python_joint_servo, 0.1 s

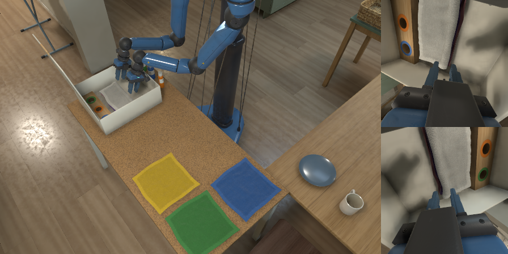R joints 15 -1 110 5 -87 -104, 495 -302 116, 38 0 -93, 93 1 38, 30. L joints -48 24 77 -16 -85 -42, 493 -158 117, 38 0 -93, -93 0 -38, 30. Torso joints 736. Base. Camera 967 1031 1408, -35 -48 -81, -78 62 -2
right.servo_j([0.255, -0.020, 1.912, 0.093, -1.517, -1.819])
right.gripper.move(0.030)
left.servo_j([-0.845, 0.413, 1.335, -0.284, -1.489, -0.735])
left.gripper.move(0.030)
torso.move(0.736)
base.move(0.000, 0.000, 0.000)

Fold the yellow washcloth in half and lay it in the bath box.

right.servo_j([0.219, 0.053, 1.976, 0.071, -1.691, -1.776])
left.servo_j([-0.808, 0.445, 1.427, -0.244, -1.628, -0.802])
